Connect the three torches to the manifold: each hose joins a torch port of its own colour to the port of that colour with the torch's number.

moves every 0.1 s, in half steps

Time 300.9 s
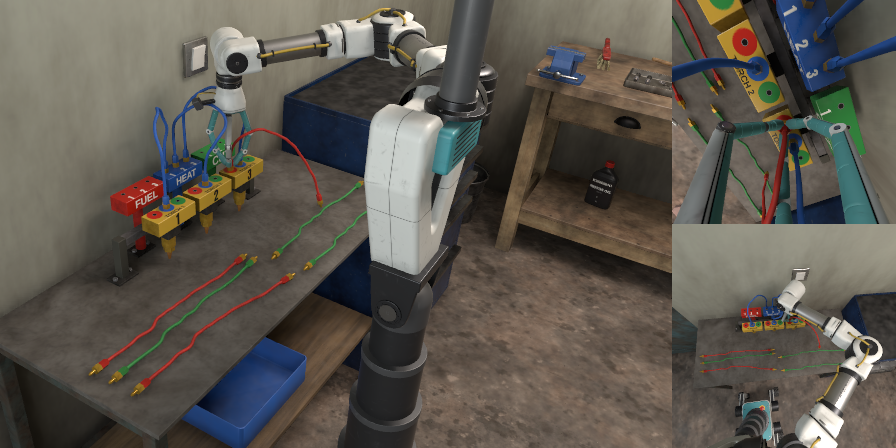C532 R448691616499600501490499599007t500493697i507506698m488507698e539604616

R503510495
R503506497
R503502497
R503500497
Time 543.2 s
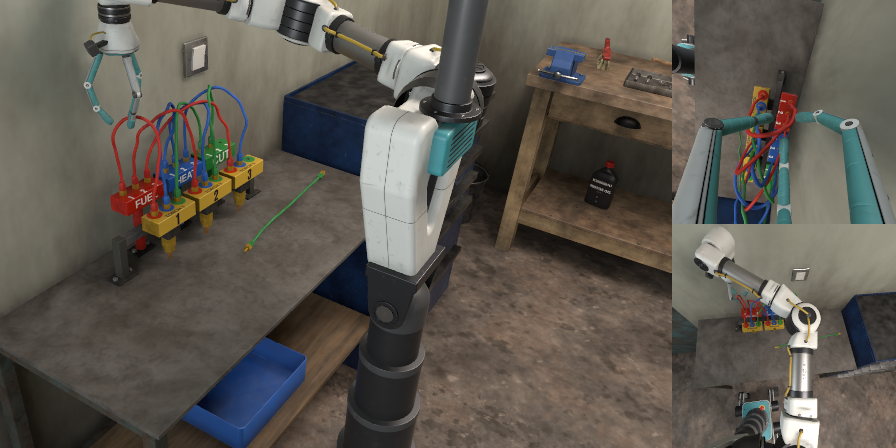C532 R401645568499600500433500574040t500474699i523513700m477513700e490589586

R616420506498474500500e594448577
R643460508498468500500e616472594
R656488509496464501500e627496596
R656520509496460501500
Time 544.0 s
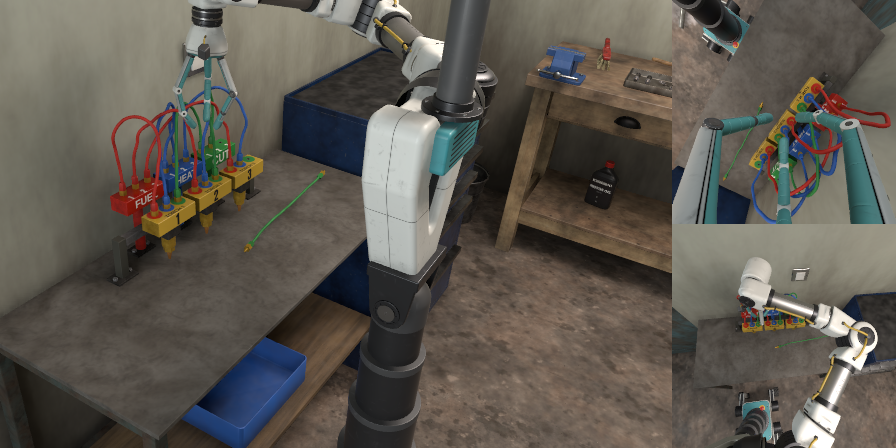C532 R444647573497600495408499539040t500474699i523513700m477513700e526590612

R583628528496452501500
R568638529497454503500
R559642531497456503500
R555646532497456505500
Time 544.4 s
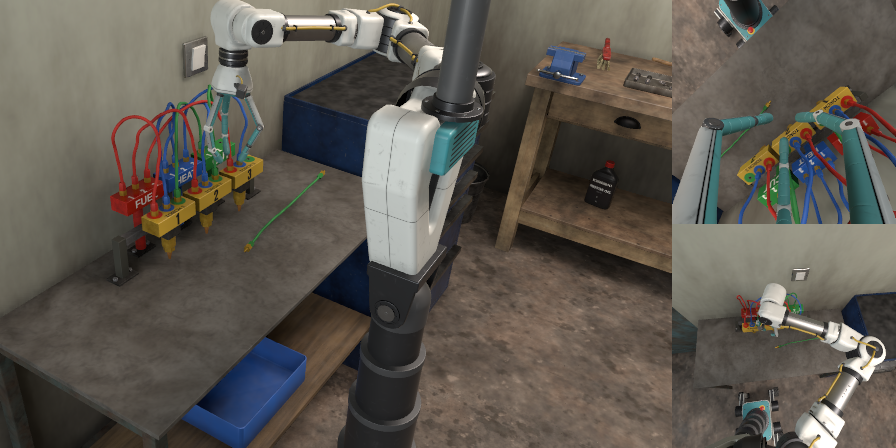C532 R455669579497600492401498515040t500474699i523513700m477513700e540602617

R551646533497458505500
R549648532497458505500
R544648531497462505500
R537650528499464504500
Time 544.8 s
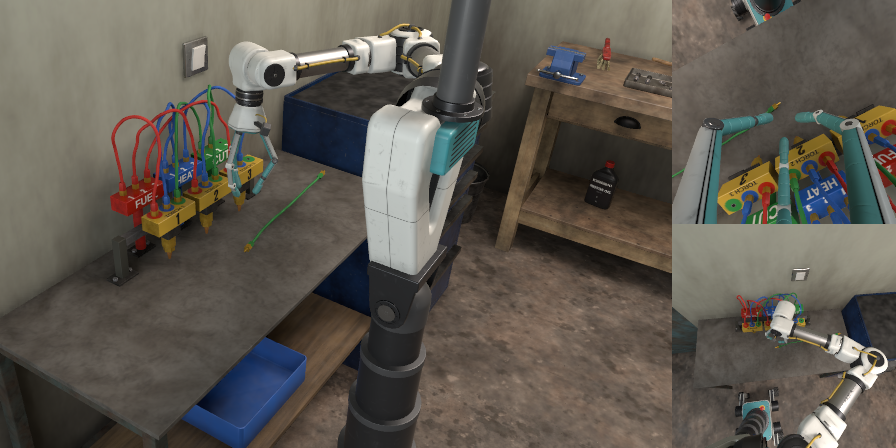C532 R462692584497599490400496493040t500474699i523513700m477513700e551612618

R531650526499470504500
R519640518501478504500e519548494
R509626512e504542493
R499604506500494502500e494532493
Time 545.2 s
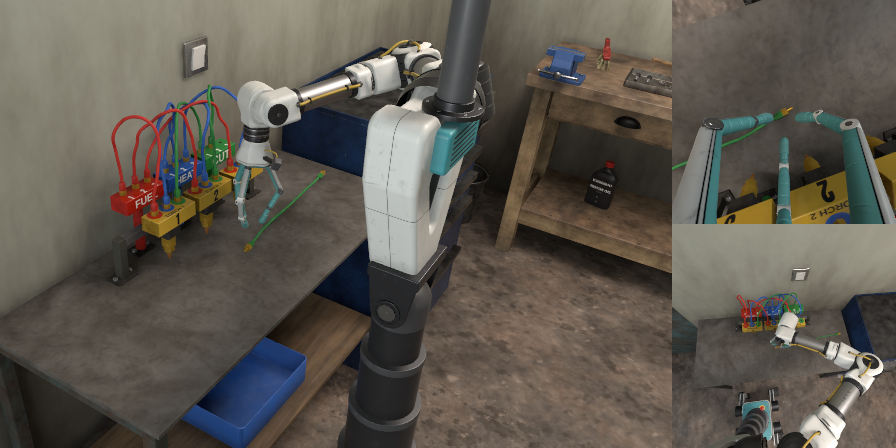C532 R465715587496599489402494481040t500474699i523513700m477513700e554620617

R497580503e490530492
R496550501
hold
R500508498
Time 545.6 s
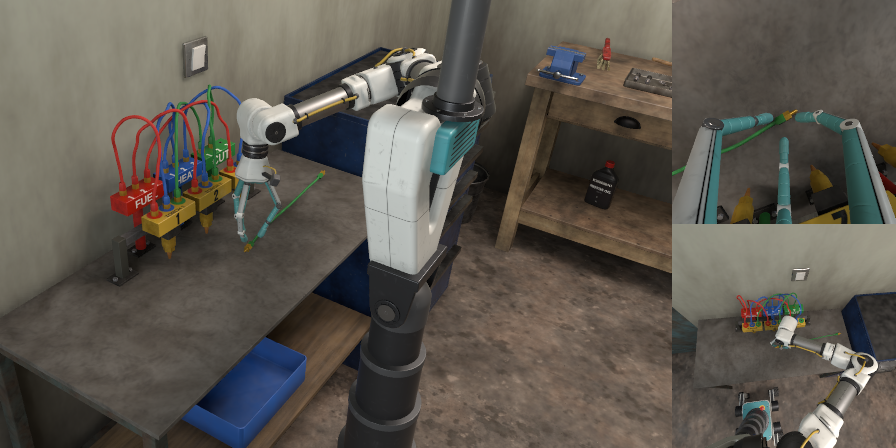C532 R464723588496599489402494480040t500474699i523513700m477513700e553624616

hold
hold
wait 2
R503510495500502500500
R505522495500504500500
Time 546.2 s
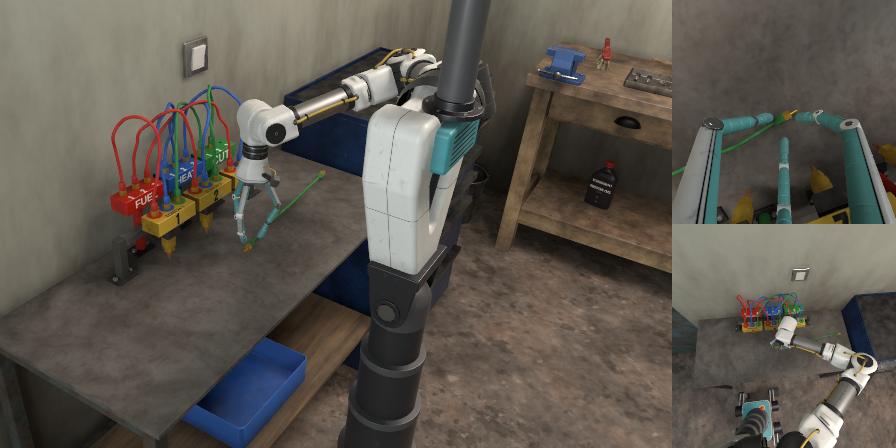C532 R464724588496599489402494481040t500474699i523513700m477513700e553625616

R505528495
R503528495
R501522498
R501516498
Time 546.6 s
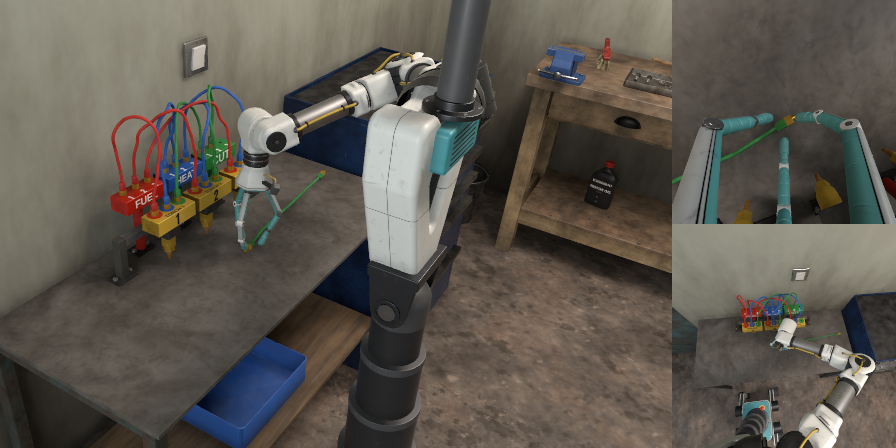C532 R465729587496599489402494482040t500474699i523513700m477513700e552627615

R501512498
R501508498
R501506498
Ri498499499
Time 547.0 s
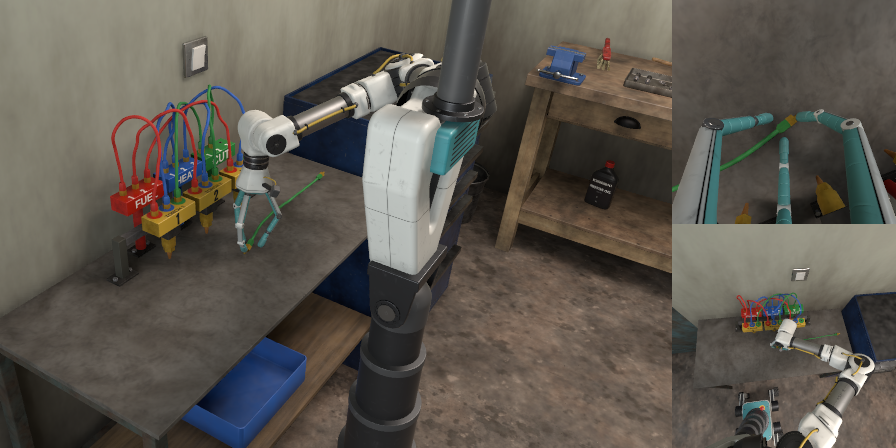C532 R465730587496599488402494482041t500474699i524514699m477513700e552627615

hold
Ri497499500
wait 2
Rt500513500m511493500
hold
Rm509495500
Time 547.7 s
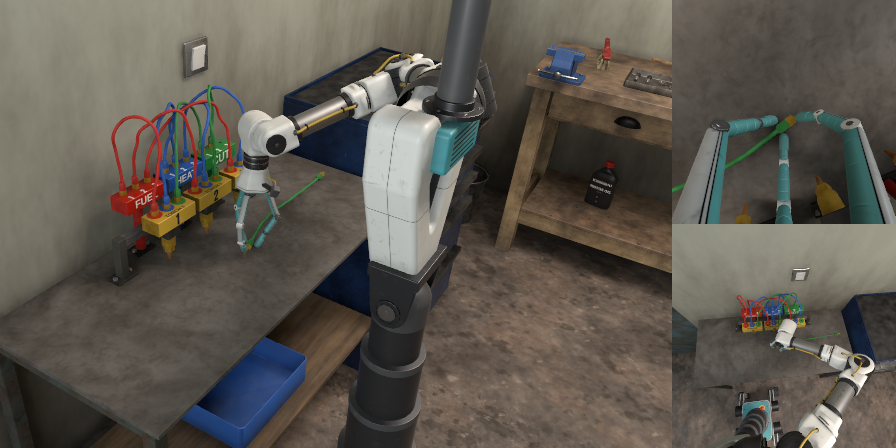C532 R465730587496599488402493482030t500482699i524513699m483509700e552628615

hold
hold
Rt500502500
Rt500503500
Rt500503500
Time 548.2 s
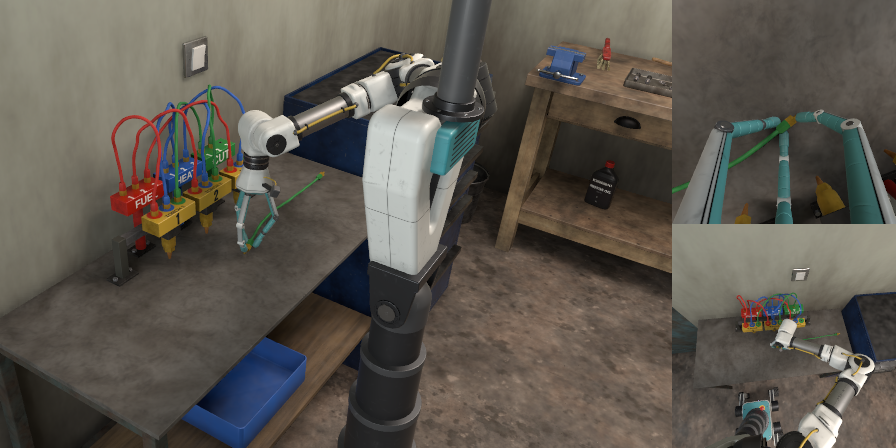C532 R465730587496599488402493482023t500487700i524514700m489507700e552627615

hold
hold
R505502503487500505500t500501499
R506502507474500510500t500500499
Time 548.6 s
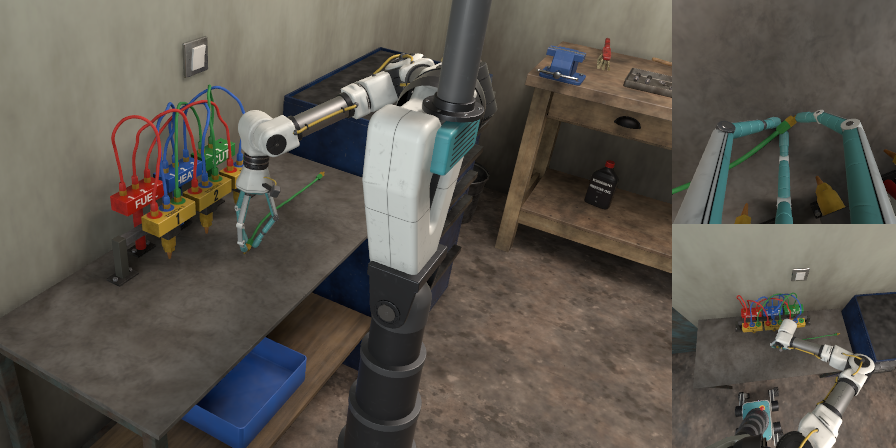C532 R465730587495599487402493482022t500488700i523514700m488507700e553627615

R507500511462500513500t500499498
R507498511459500516500
R505498511457500516500t500499501
R504498509455500517500t500500503m499498500
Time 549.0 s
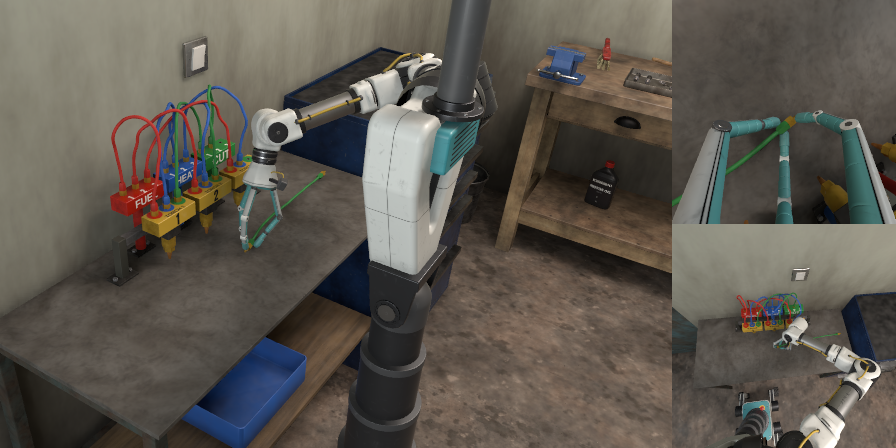C532 R465730588488593466403482485022t500486699i522513700m489507700e559627616

R504500509455500517500t500501503
R504500509455502517500t500501502m499498499
R504502507455502517500m501498499
R504504507455500517500t500500499e489530490
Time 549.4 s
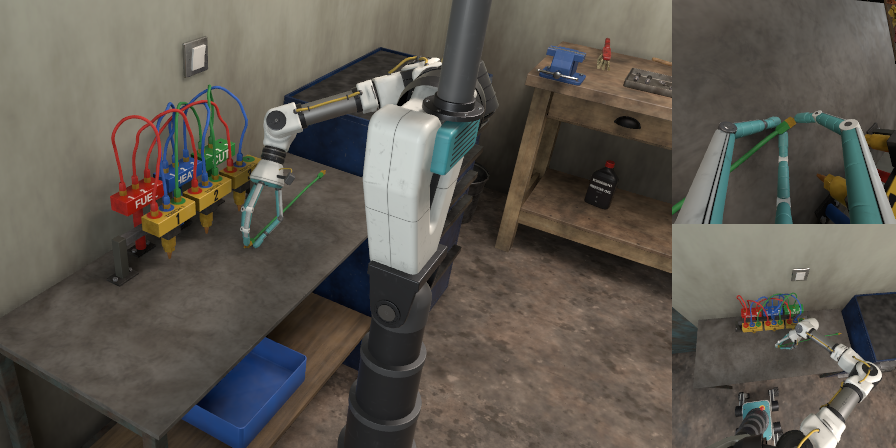C532 R465729588481583447404472490022t500488701i522513700m487506700e561629615

R502504508455500519500t500499497m503499499e479538489
R502504508455500519500t500497496m504500499
R501502506455500519500t500498496m505501499
R503502505457500516500t500499498m502501500
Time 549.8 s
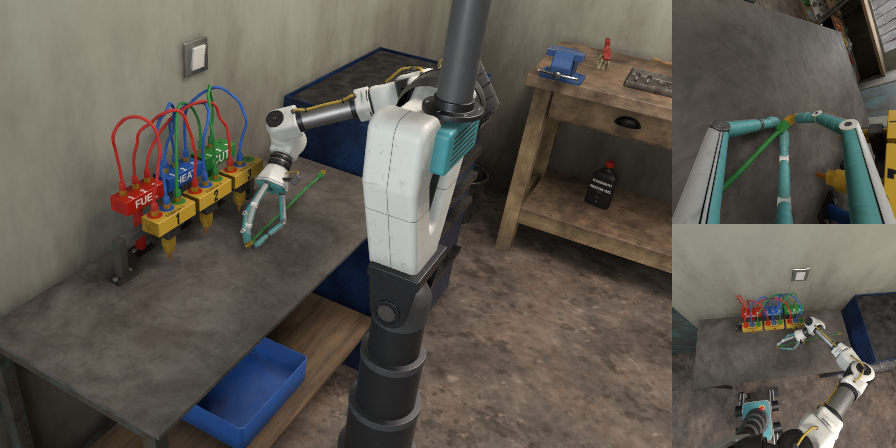C532 R465729589474563427408461500021t500485697i522513700m491506699e558635613

R502500501468500514500t500501502m499500501
Rt500502503m498500501
Rm498500500
Rm499500500
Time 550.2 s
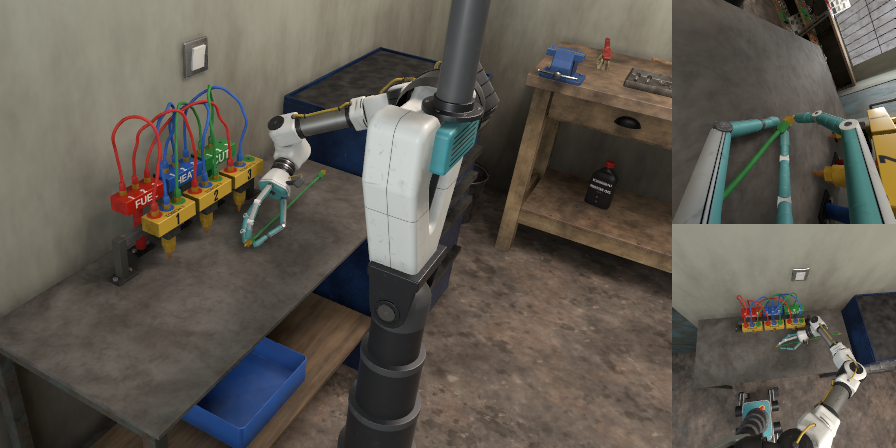C532 R465729589470550419410456506022t500486699i522513700m489507700e554641611

hold
hold
Rt500502500i495497500m502499500
R501496498i490494500
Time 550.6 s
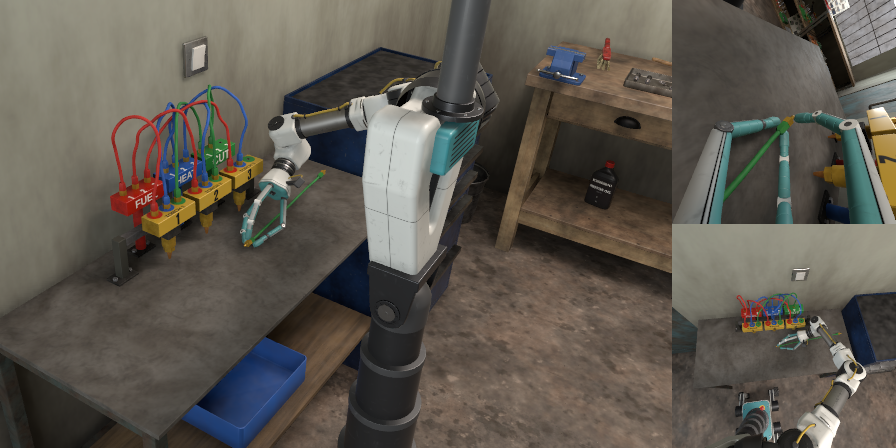C532 R465729589470550419410456506021t500487700i520512700m488507700e554641610

Ri490494500
Rt500505498i497498498m506496497
Rt500509497i496497497m512492495
Rt500510496i494497496m513492494
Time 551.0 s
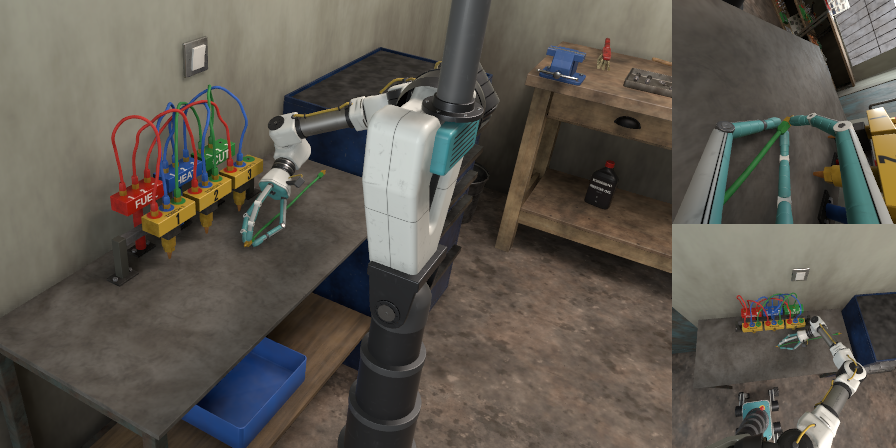C532 R465729589470550419410456506013t500489699i514508699m491507699e554641611

R501494496t500510496i491496496m513491494
Rm512490495
Ri492496497
Rm512489494
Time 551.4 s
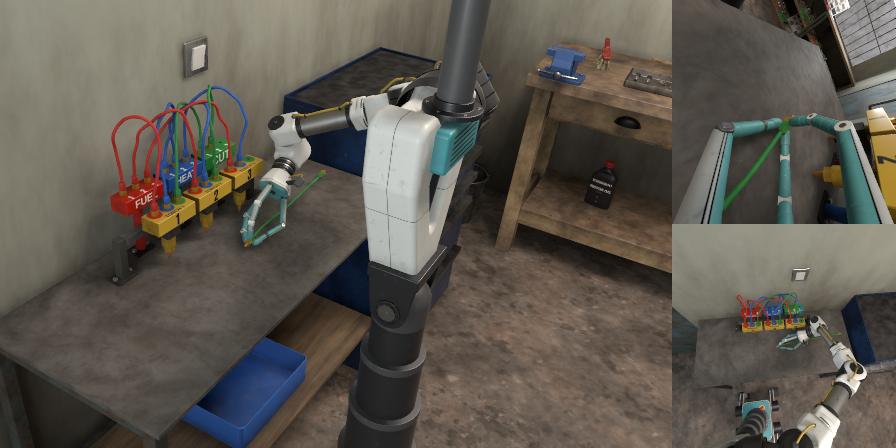C532 R465728589470550419410456506011t500490698i513508697m491507699e554641611

R500496498
hold
hold
hold
R503480495506502492500t500511496i490495497m515487493
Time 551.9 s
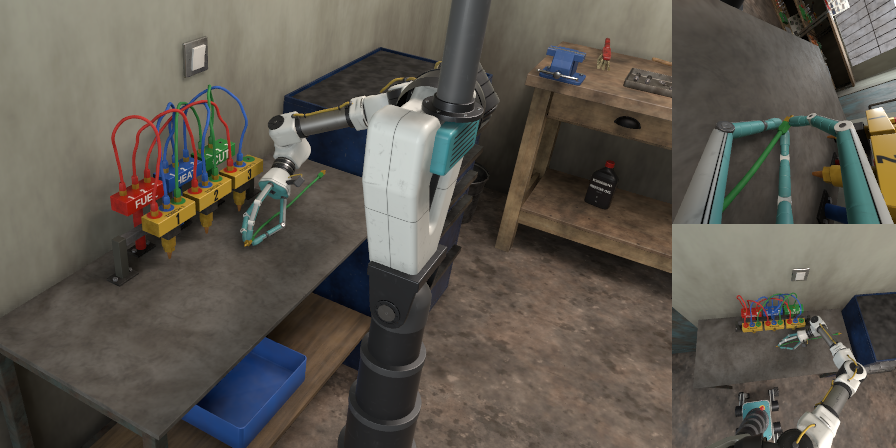C532 R465728589470550419410456506011t500490698i513508697m491506699e554641611

R504460493512504483500t500515494i485492494m519485490
R506430490524506470500t500516494m520484490
R510406489534510459500e547406532
R515382501545516448500t500517494i484491494m522483489e545390533
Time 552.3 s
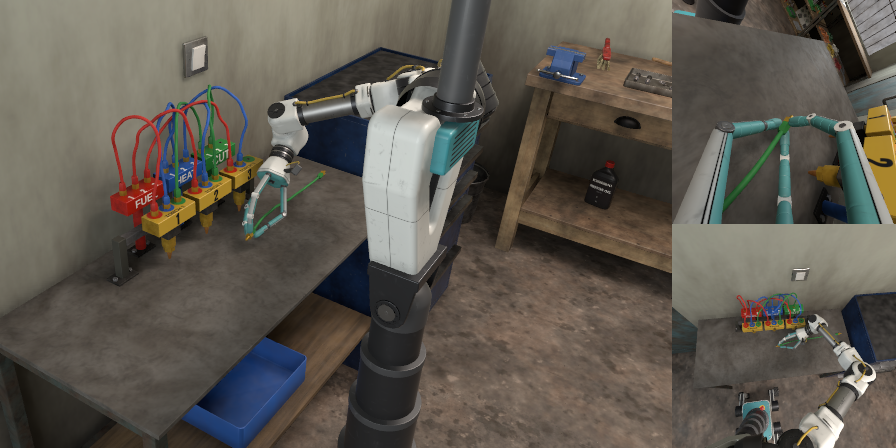C532 R466721588476561425405468504010t500490698i512507697m491506699e560632614

R521368518555522438500t500519492i481490492m525481486
R526368543567528433500t500522491i477488490m528479484
R530376567572534432500t500523490i476487489m529478483
R531388589575536435500
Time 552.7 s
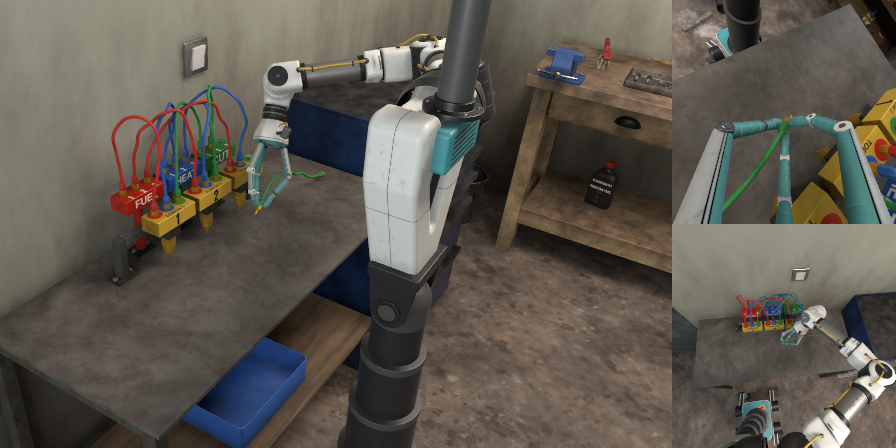C532 R471703595494587452401499511009t500491698i512507697m492506699e564616618

R530398604577538441500
R529410616574536448500
R527420623570534455500e443462501
R516432630565532460500
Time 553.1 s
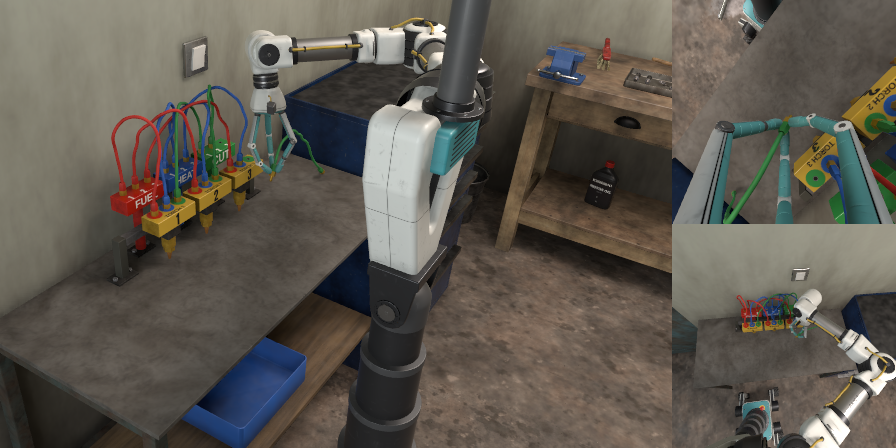C532 R477689616516598489408519534009t500491697i512507697m492506699e557608619

R497442630560528466500
R462458618551522474500
R428472595541516480500
R408488544526510488500t500522491i476488490m529477482
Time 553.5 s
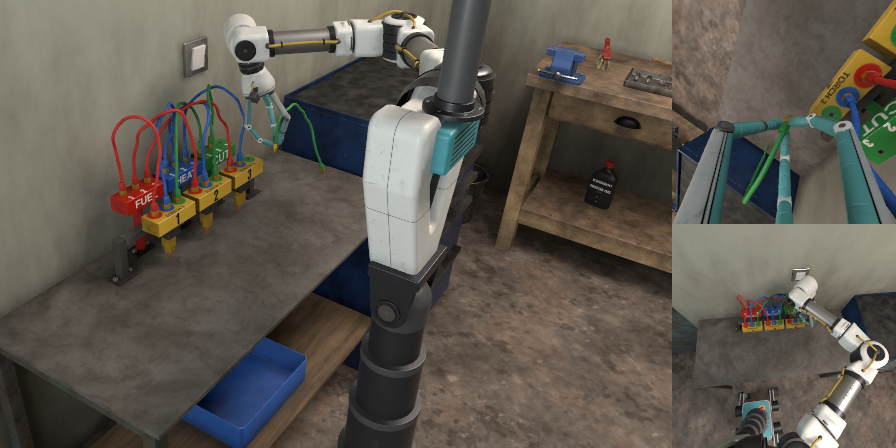C532 R474682637531594513417520552009t500491697i512507697m492506699e543605617

R404500494t500523491i475485488m530481484e386506469
R418508466e416506472
R441514458504500499500e437508478
R464512469
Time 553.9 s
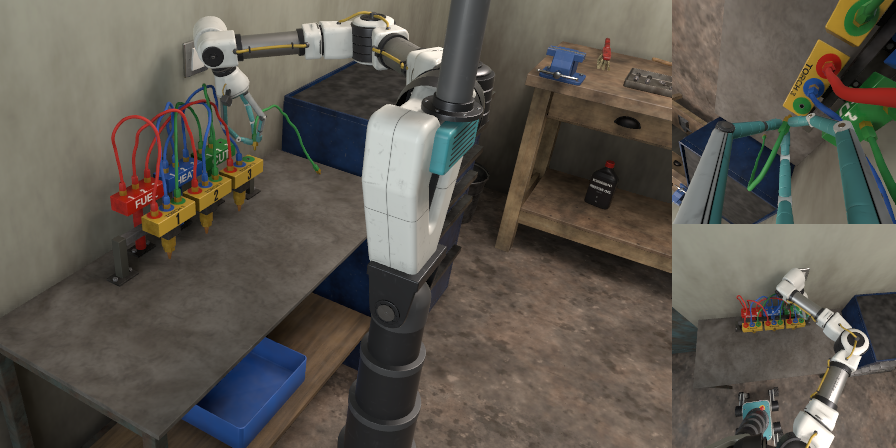C532 R462683636534592518419519555009t500491698i512506697m492507699e528606613

hold
R489502490
hold
hold
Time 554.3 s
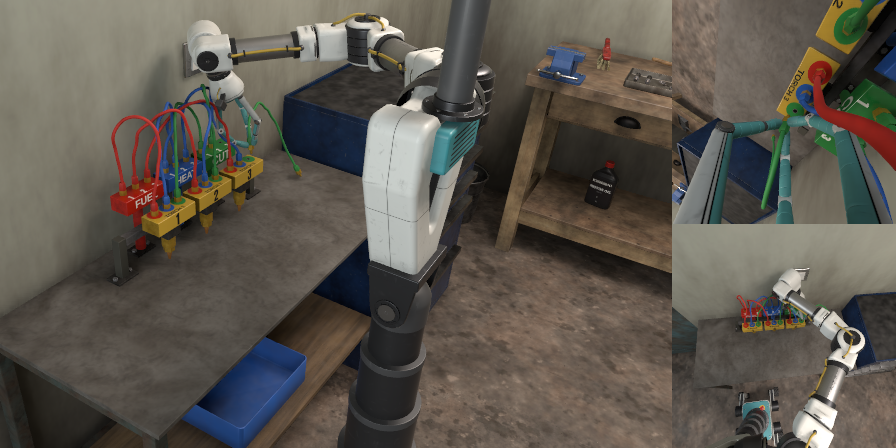C532 R460684635534592519419519555008t500491698i511505697m492507699e526607612

hold
hold
hold
hold
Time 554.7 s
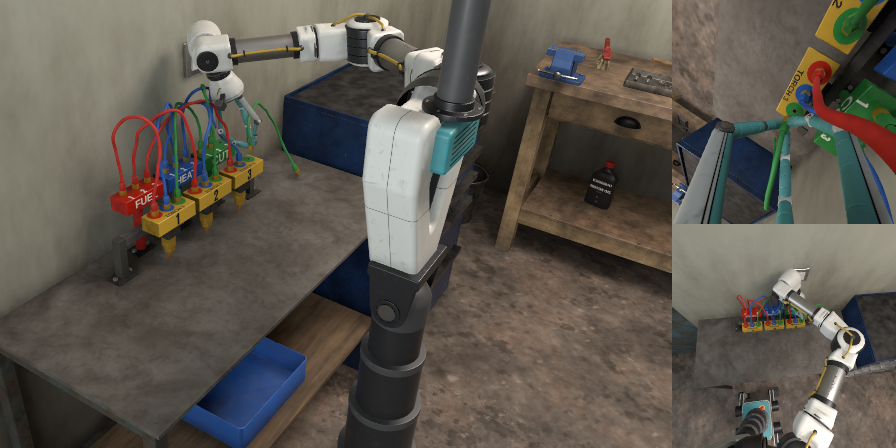C532 R459684635534592519419519555008t500491698i511505697m492507699e526607612

hold
R496496491504498509500
R497498486510496516500
R499502486511496522500
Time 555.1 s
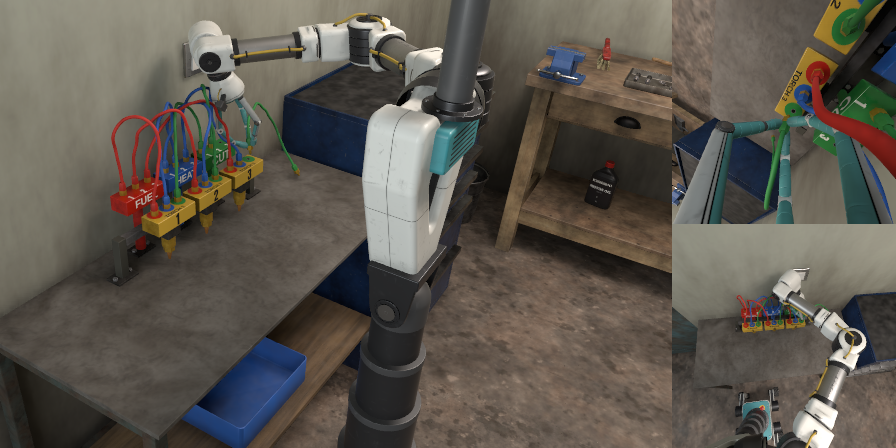C532 R459684634531593521417515554008t500491698i511505697m492507699e528607613

R501506485511496520500
R497510488508498515500
R496514491
R498516492
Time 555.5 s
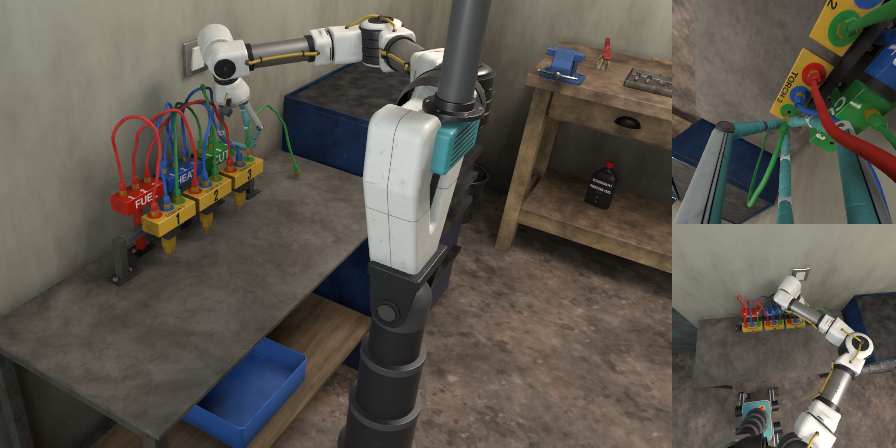C532 R458686634522594526416505553008t500491698i511505697m492507699e534608615

R498518492
R501522494
R501524496
R503522495
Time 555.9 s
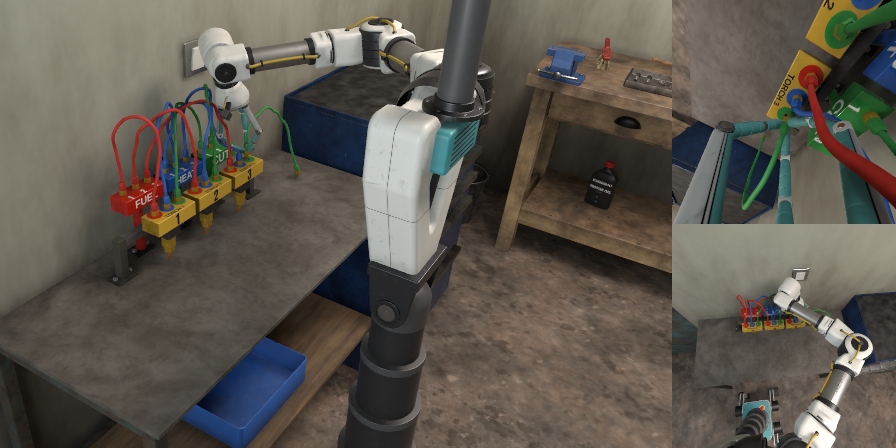C532 R458688633521594526416504554008t500492697i511506697m492507699e534609615

hold
hold
hold
hold
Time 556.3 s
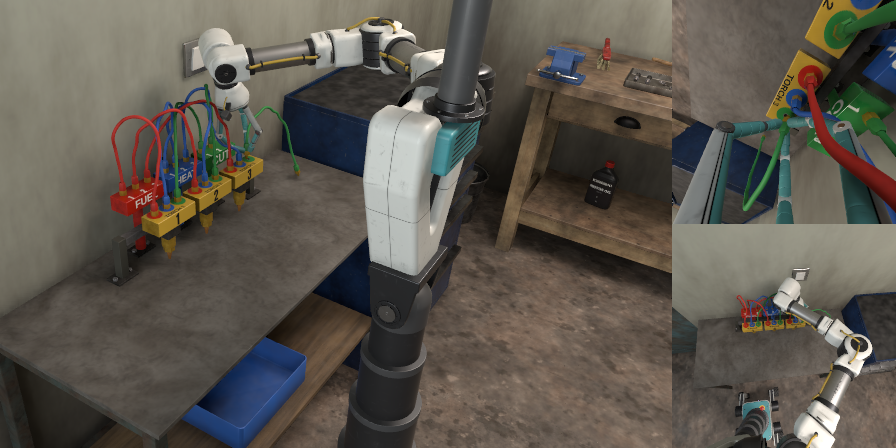C532 R458688633521594527416503554008t500491697i510506696m492507699e534609615

R503504495
R503492495
R505480497
R508472498
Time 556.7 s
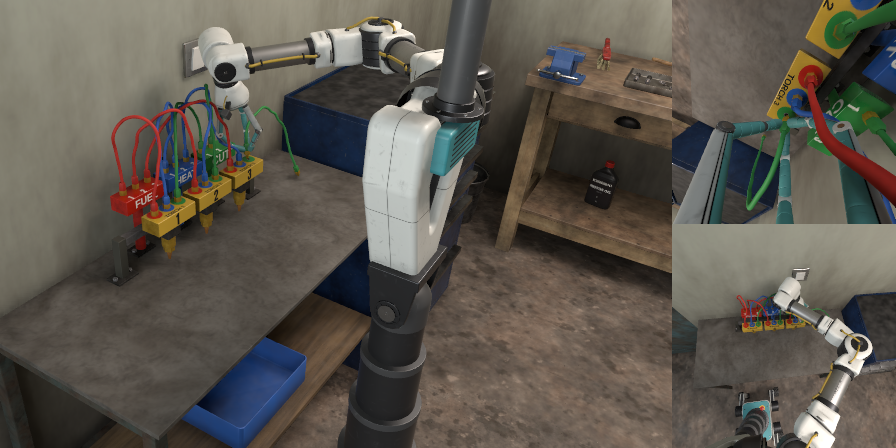C532 R458687634521594526416504554007t500492697i510506696m492507699e534609615

R508474498
hold
hold
hold
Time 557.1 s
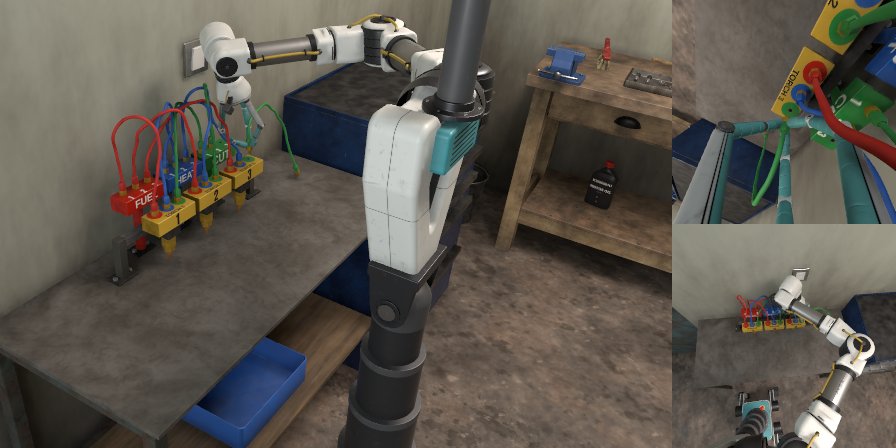C532 R459684634522594526416505554007t500491698i510505696m492507699e535608615

hold
hold
R500500492496500507500e515498505
R500504492493498514500e533498509
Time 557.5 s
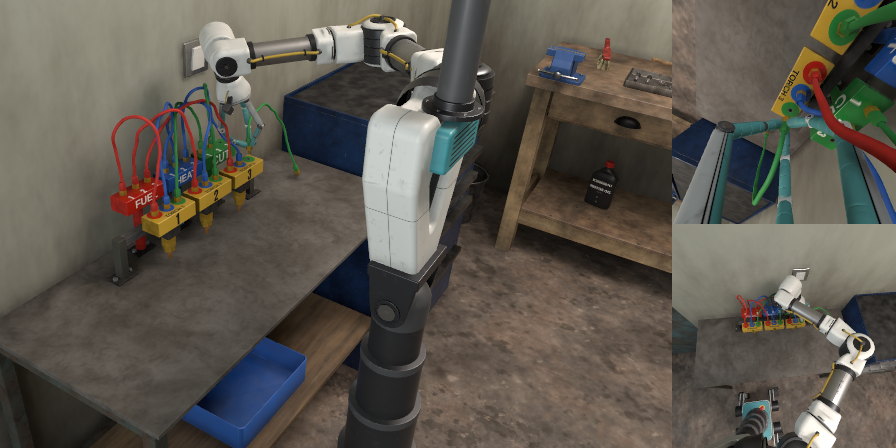C532 R459684634522594527416505554007t500491698i510505696m492507699e535607615

R502508491491498514500
R503510493
R501508494497500505500
R499506494
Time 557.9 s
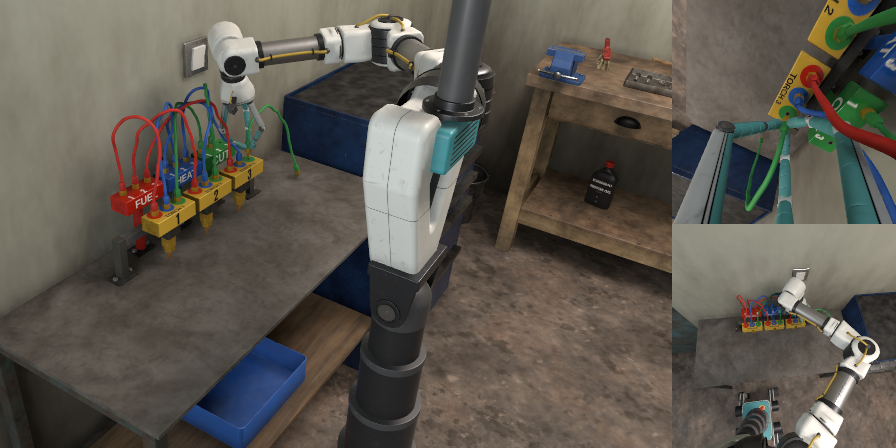C532 R459686633515596523415501553007t500492698i510505696m492507699e539607616

hold
hold
hold
R503502497
R504504499
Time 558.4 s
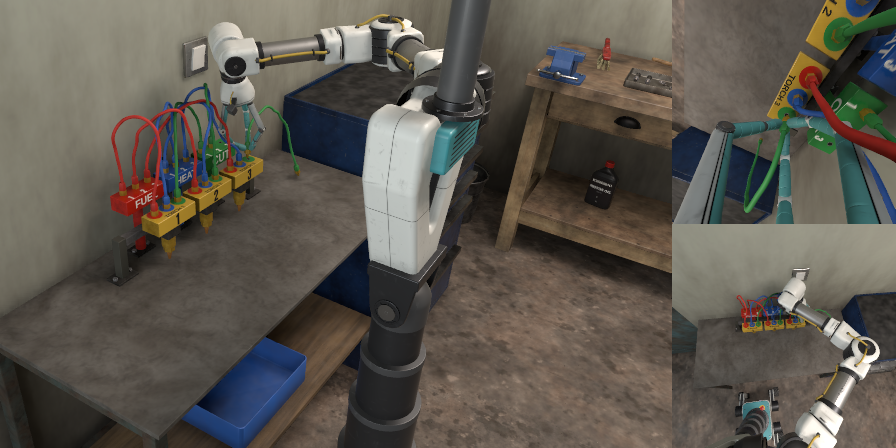C532 R458686633515596523415500553007t500492698i510506696m492507699e539608616

R504508501
R504514499
R504520499
R503522497
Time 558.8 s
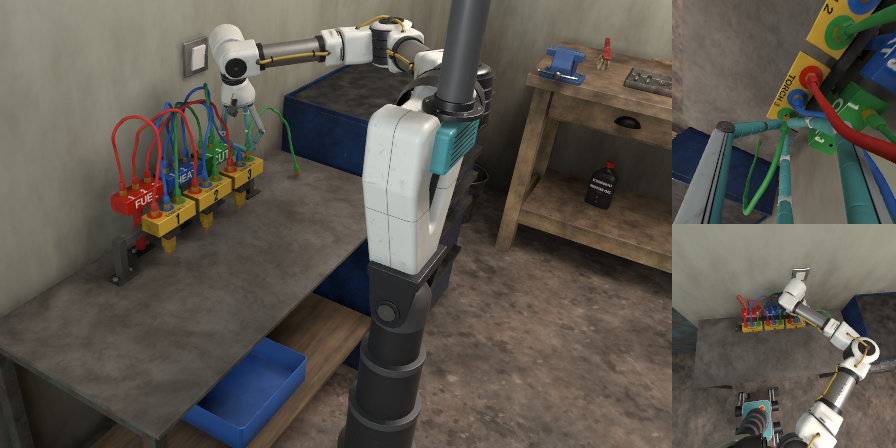C532 R459688633514596522415500553007t500492698i510506696m492507699e540608616

R503518497
hold
hold
hold
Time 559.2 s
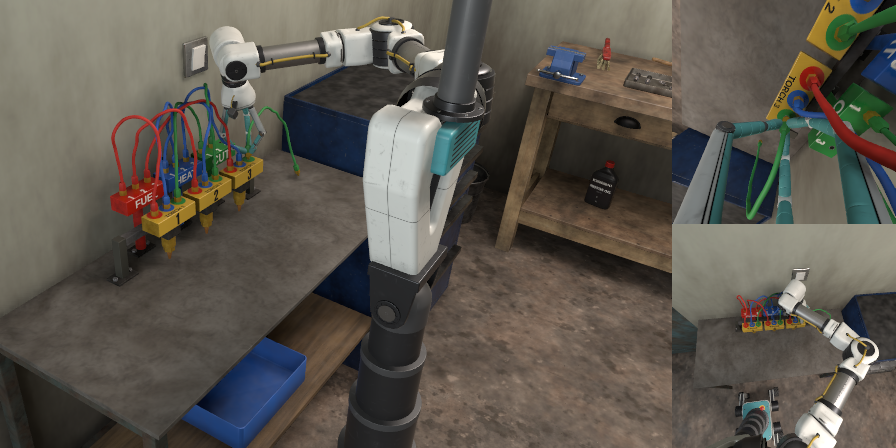C532 R459689633514596523415500553007t500492697i509505696m492507699e540609616

hold
R504510499487500507500t500521492i480488491m529481485
R504508501475498516500t500519492i482489492m527482486
R505506503464498523500t500518493i483490493m525483487
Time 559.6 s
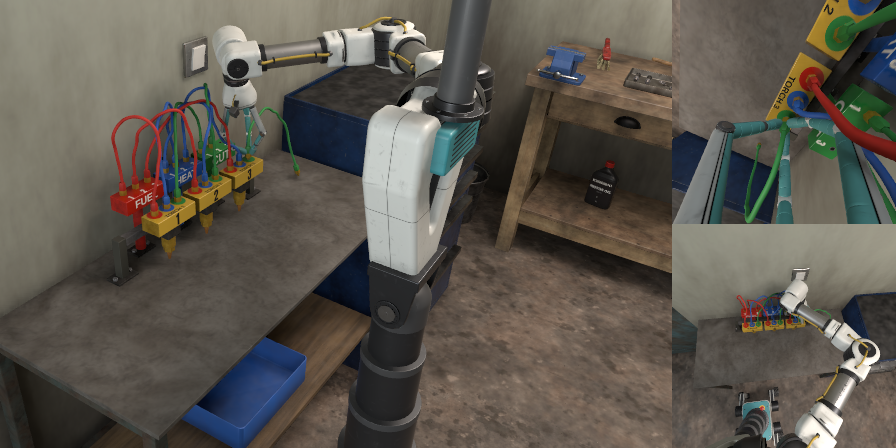C532 R459689633513597520415500553007t500492698i510506696m491507699e542609617

R505502503463498525500i484491494m524484488
R502502500472500519500t500517494i485491494
Rm523485489
Rt500516494
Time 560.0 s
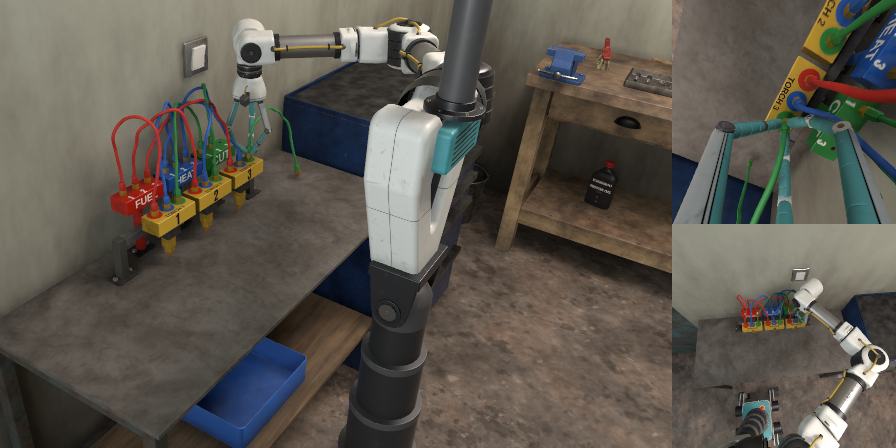C532 R459690634501600502415500553008t500491698i510506697m491507699e549609618

Ri485492494
hold
hold
hold
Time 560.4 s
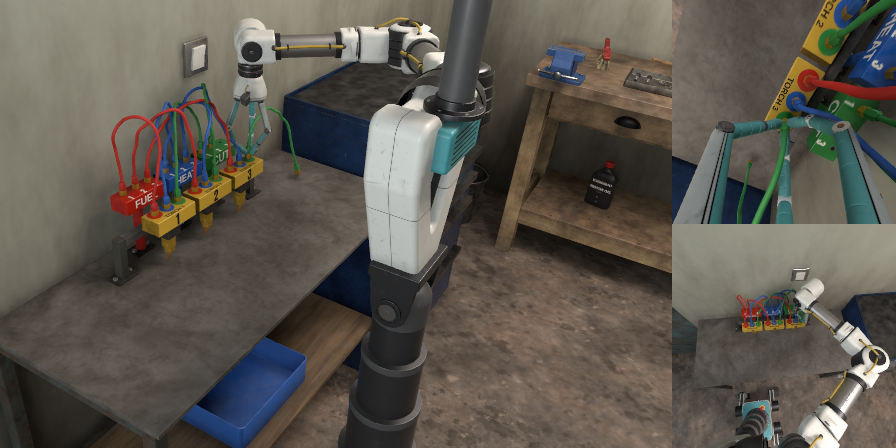C532 R459690634500600501415500553008t500491698i510506697m491507699e549609618

Rt500519493i481489492m527483487
Rt500530486i468482482m539476476
R496508491t500532485i466481481m541474475
R496514491
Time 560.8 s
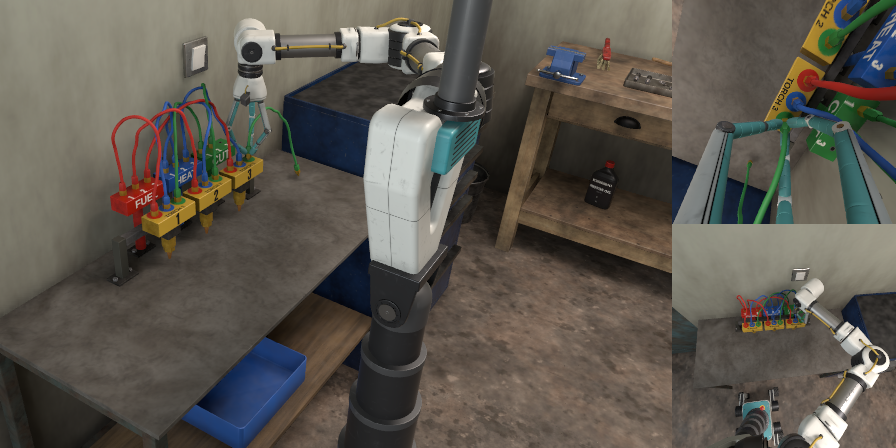C532 R459690634500600501415499553007t500492697i510506697m492507699e549610618

R496522491m541474474
R498528490
R500534490
R500536490
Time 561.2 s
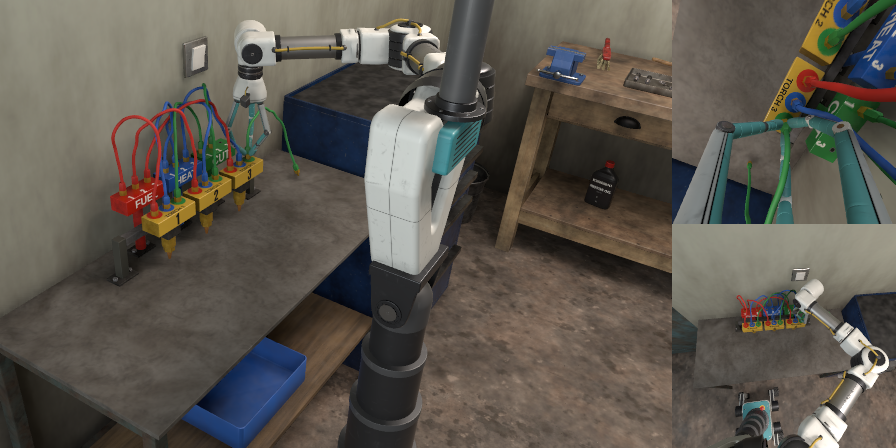C532 R459691633499600501415499553007t500493697i510506697m492507698e549610618

R500536490
R498526490
R498520490
R498512492498498499500
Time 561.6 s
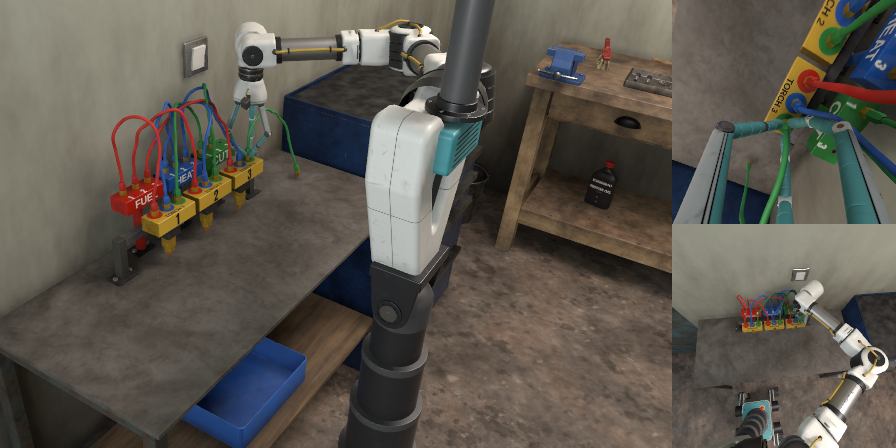C532 R459692633499600501416499553007t500493697i510506696m492507698e549611618

R498504492
R498500492
Re498496500
R498500490
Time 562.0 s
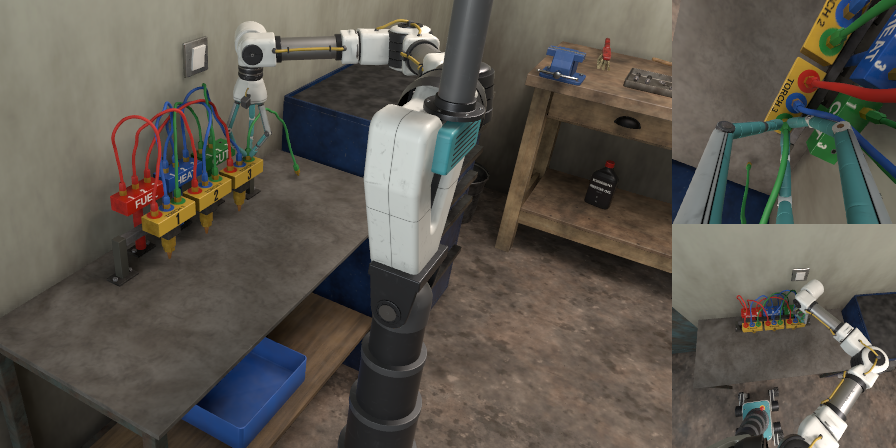C532 R459691633499600500415499553007t500493697i510506697m492507698e550610618

hold
hold
hold
R499496494
R499494496
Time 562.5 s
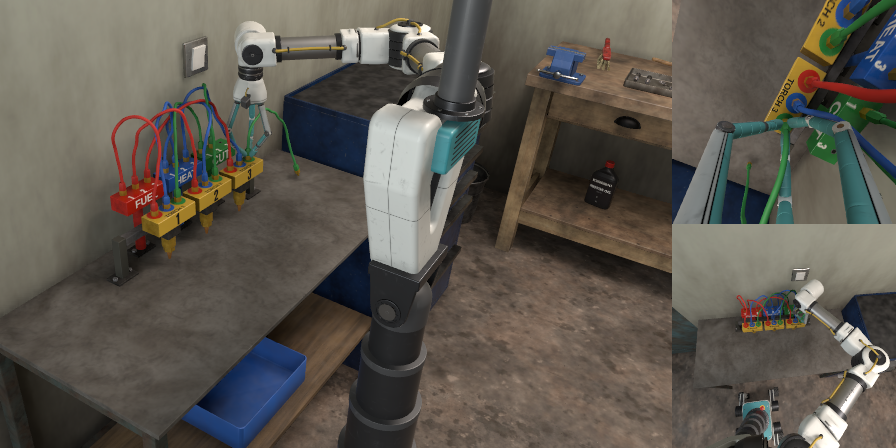C532 R459691633499600501415499553007t500493697i510506697m492507698e550610618

R499492496
hold
hold
R499494494t500530486m540474475
R499496494t500519492i477487488m528481484
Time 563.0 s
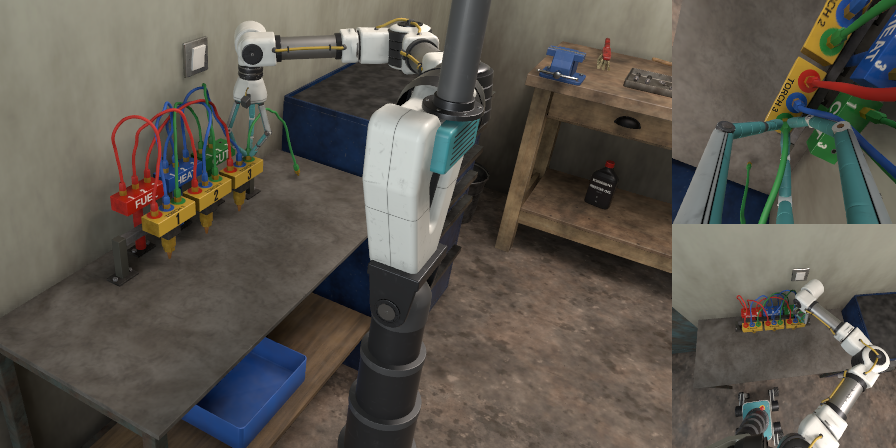C532 R459691634500600500415500553007t500492697i510506697m492507698e550610618

Rt500496499i498499498m503496496
R501492496t500480502i514508502m484506500
R501490496496500507500t500477503i517510503m481508501
R506484499491500516500i518511503m482509502
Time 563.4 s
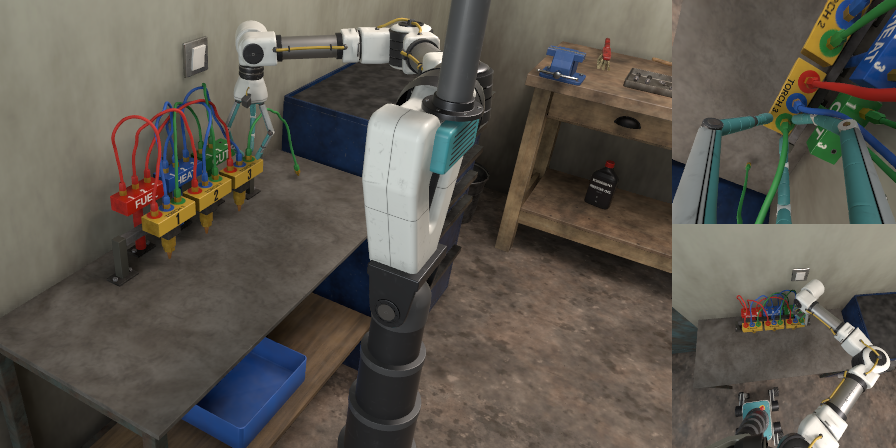C532 R459691633498600499415499553041t500471699i521511699m476513699e550610618

R511476504483500531500t500495501i514509502m493504501
R521462511479500540500i511507501m500501501
R542436521483500541500t500501500
R562410535492498537500
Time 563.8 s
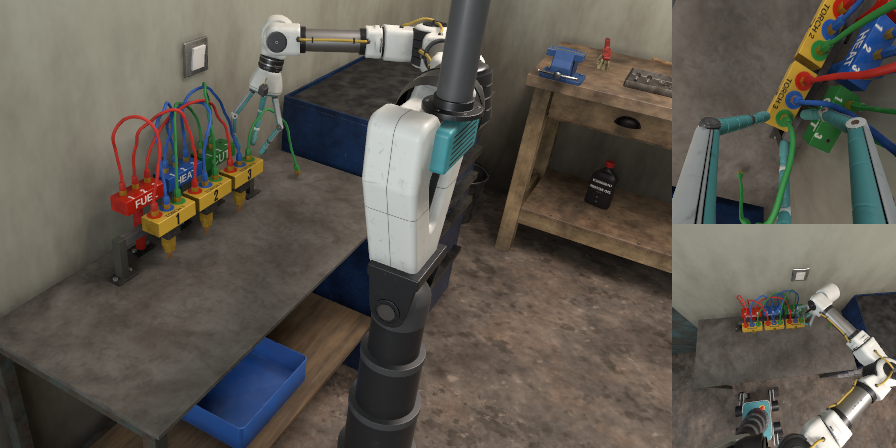C532 R462685635479597490416487553052t500469700i532518700m473516700e564609619

R578392545503494522500i502502500m501499500
R585390556514488509500i500501500
R585402573521476495500i496498500
R581420592525462486500i494496500
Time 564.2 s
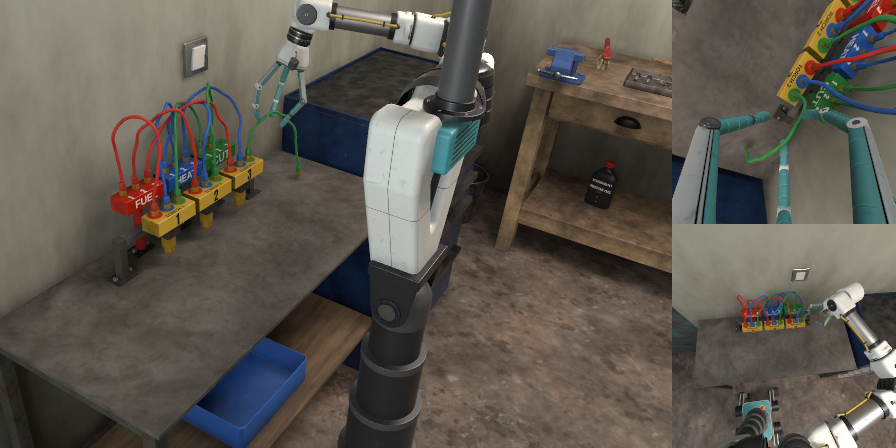C532 R474668645474596495413479545051t500469700i531518700m474515700e579604618

R575442610528448479500e488482503
R570464623529436473500e468486505
R561494628526428471500e450490507
R553524629524424472500
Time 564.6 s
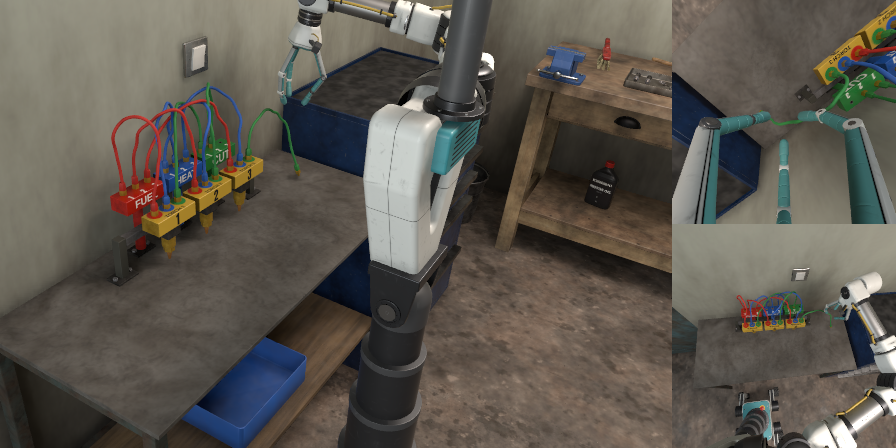C532 R485664666487599502401487510048t500469700i527516700m474515700e576602618

R541556622523422474500
R532582612521424475500
R521608590517428477500
R512626567513436478500
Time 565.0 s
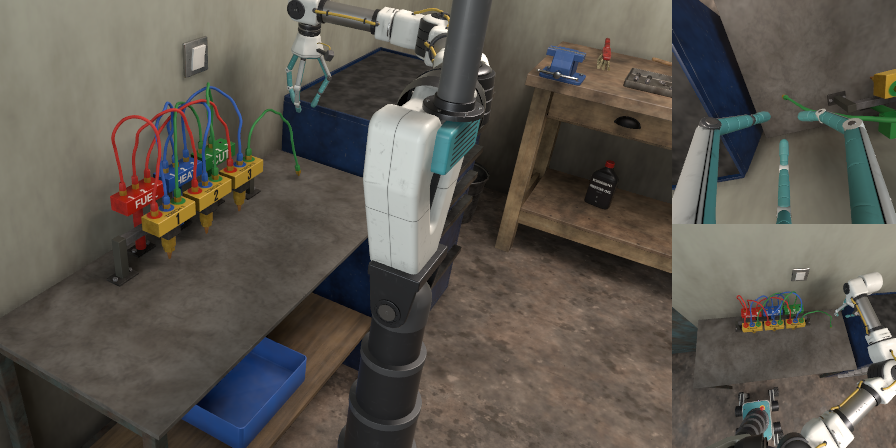C532 R491675682497600508403499474048t500469700i527516700m474515700e566604619

R502640536510448483500
R494644512507460488500
R492636494504474493500e466550494
R490622484e471542492
